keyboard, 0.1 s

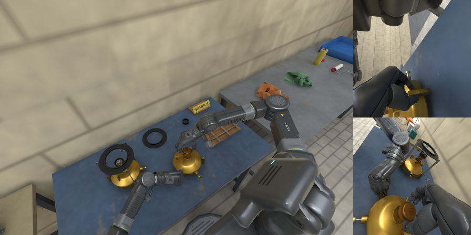R 14 774 469, 0 100 0, -100 0 -8, 48, tips 15 15 124, 24 78 125, 6 78 125, -10 41 64, -22 40 58. L -29 890 378, 30 71 64, -93 6 37, 0, tips 15 -36 125, 16 -57 125, 7 -45 63, -10 -43 56, -22 -42 51. Base. Camera 939, -4 74 67, 100 5 0

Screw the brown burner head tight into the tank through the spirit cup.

R> x1 thumb 0 1 0
